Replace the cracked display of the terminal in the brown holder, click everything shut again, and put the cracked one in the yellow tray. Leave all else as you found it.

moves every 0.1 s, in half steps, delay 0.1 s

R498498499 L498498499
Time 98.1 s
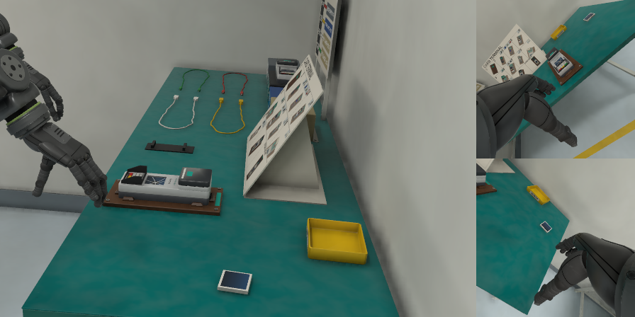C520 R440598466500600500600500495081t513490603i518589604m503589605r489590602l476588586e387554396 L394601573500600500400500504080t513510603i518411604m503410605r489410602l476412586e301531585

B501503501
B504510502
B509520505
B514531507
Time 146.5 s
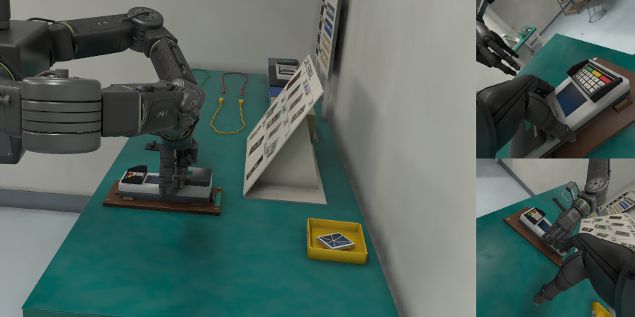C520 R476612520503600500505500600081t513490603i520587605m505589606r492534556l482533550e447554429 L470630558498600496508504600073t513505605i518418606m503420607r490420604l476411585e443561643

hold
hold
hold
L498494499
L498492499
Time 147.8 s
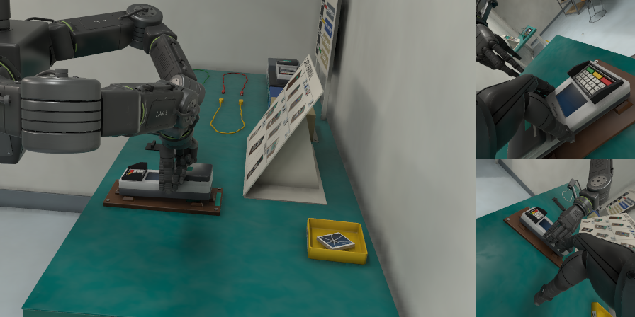C520 R476611520503600500505500600081t513490603i520587605m505589606r492534556l482533550e447554429 L470628558499600496508504600073t512505604i518418607m503420607r490420604l476411585e442559643

L498504499
L498510499
L498512499
L499512502t499467501i500516502m501513499r501506500l500501501
L499508502t499489502i500505501m500505500r500502500l501500500
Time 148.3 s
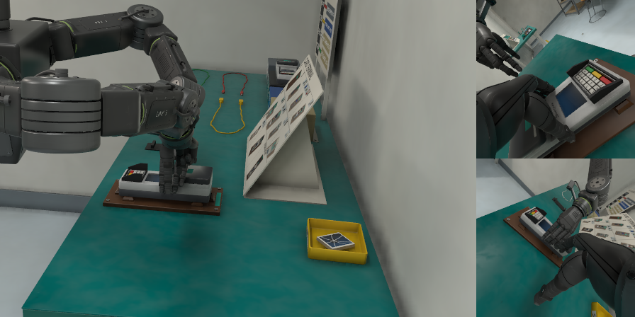C520 R476611520503600500505500600081t513490603i520587605m505589606r492534556l482533550e447554429 L470629557499600496508504600073t512505605i518418606m503420607r490420604l476411585e443560643

Lt500501500i500499500m500499500r500499500l500499500
Lt499501500m500499500r500498500l500498499
Lt499500500i500499500m500498500r500498500l499496497
Lt499500500i500499500m500498500r500497500l500497498
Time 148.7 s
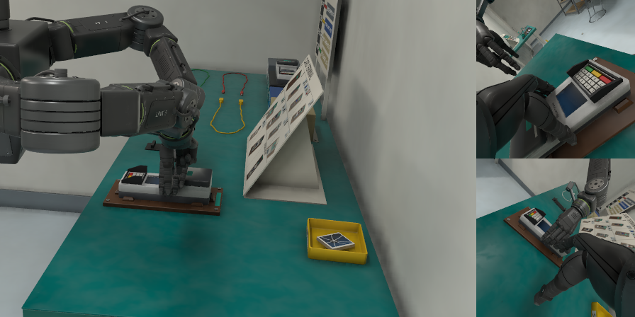C520 R476611520503600500505500600081t513490603i520587605m505589606r492534556l482533550e447554429 L470630557499600496508504600080t512509604i518415606m503418607r490418604l476410584e443560643

L497500501t499503498i500495497m500492499r500494499l500496496
Lt500510494i500486492m500486495r500488495l500493493
Lr500489495l500496496
Lt501506497i500493496m500493496r500491496
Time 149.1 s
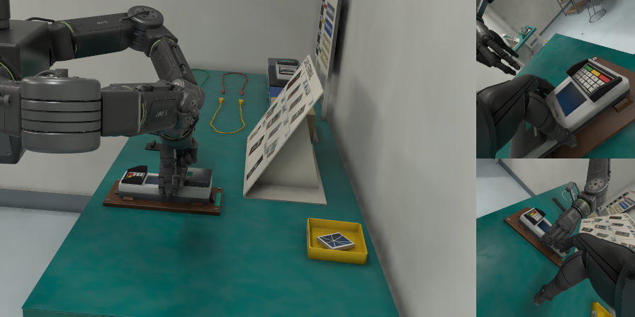C520 R476611520503600500505500600081t513490603i520587605m505589606r492534556l482533550e447554429 L470630558499600496508504600080t512515600i518406601m503407604r490409601l477404580e443560643

Lt502502499i500499500m500497498l499499499
Ll499500500
Lt501500500r500499499
hold
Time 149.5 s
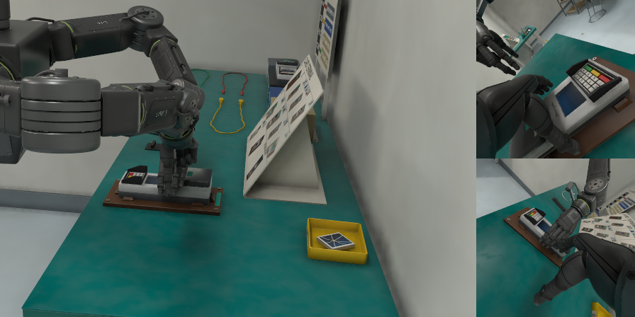C520 R476611520503600500505500600081t513490603i520587605m505589606r492534556l482533550e447554429 L470630558499600496508504600080t514519599i518402599m503403601r489403598l477405581e443560643

L498498499t498500500
L498490499
L498478499t499500500
L497454501
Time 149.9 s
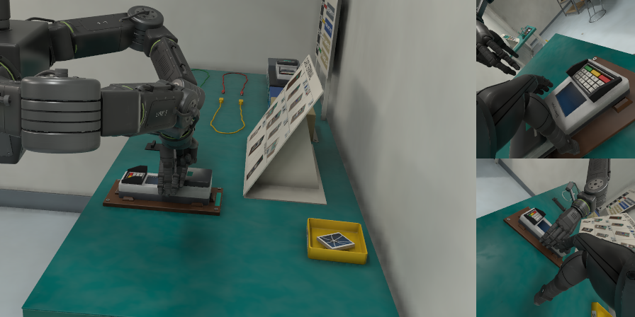C520 R476611520503600500505500600081t513490603i520587605m505589606r492534556l482533550e447554429 L470630558499600496508504600080t513518599i518403599m503402601r489402597l476406581e443560643

L496428505t500503499i500497498m500497498r500497498l500497497
L486406520t499506496i500494495m500493495r500493496l500496497e467460524
L473396543t499506496i500494496r500494496e447458539
L460400567l499496496
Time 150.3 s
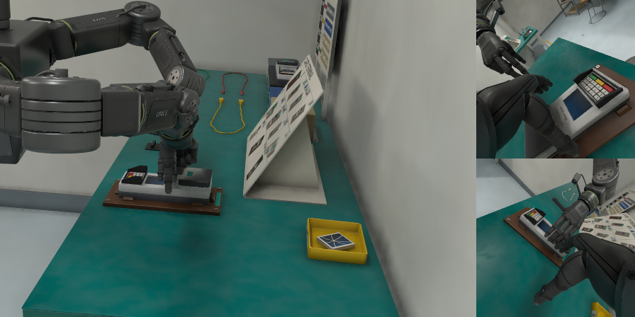C520 R476611520503600500505500600081t513490603i520587605m505589606r492534556l482533550e447554429 L470621558499600496508504600080t512522598i518400597m503399599r489399595l477404580e440557645

L450410583t501501499l499496497
L450428583
L457444573
L471464548
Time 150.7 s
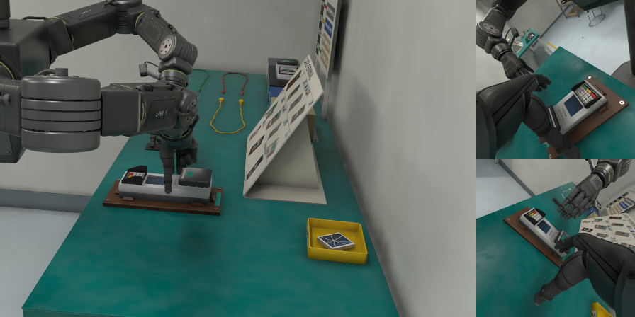C520 R476611520503600500505500600081t513490603i520587605m505589606r492534556l482533550e447554429 L463605571500600496508504600080t513525595i518396595m503395596r489395593l476400576e424553657

L484480526
hold
hold
hold
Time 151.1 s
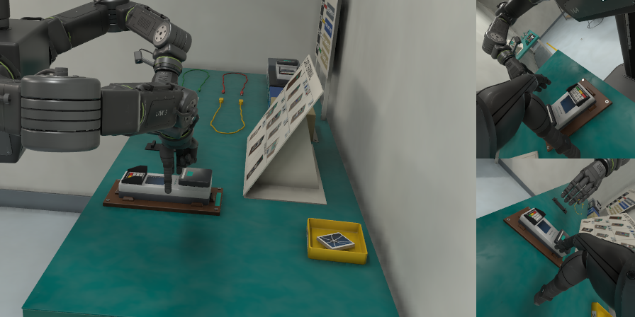C520 R476611520503600500505500600081t513490603i520587605m505589606r492534556l482533550e447554430 L460602575499600496508504600080t513525595i518396595m503395596r489395593l476401577e421553658

hold
L497500501
hold
hold
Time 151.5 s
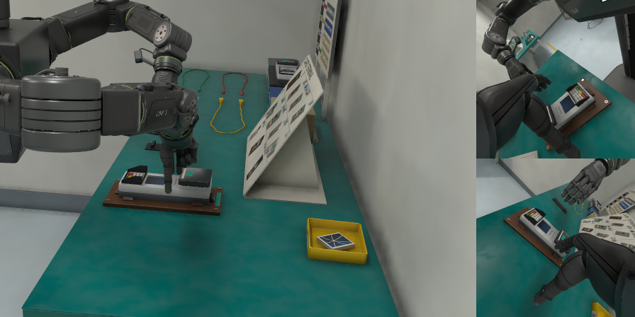C520 R476611520503600500505500600081t513490603i520587605m505589606r492534556l482533550e447554430 L460602576499600496508504600080t513525595i518396595m503395596r489395593l476401577e420553658

hold
hold
hold
hold
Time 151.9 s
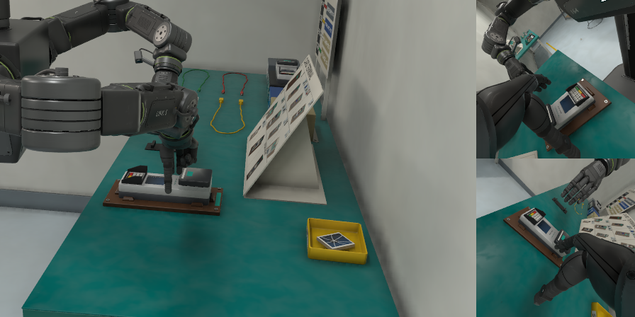C520 R476611520503600500505500600081t513490603i520587605m505589606r492534556l482533550e447554430 L460602576499600496508504600080t513525595i518396595m503395596r489395593l476401577e420553659

done
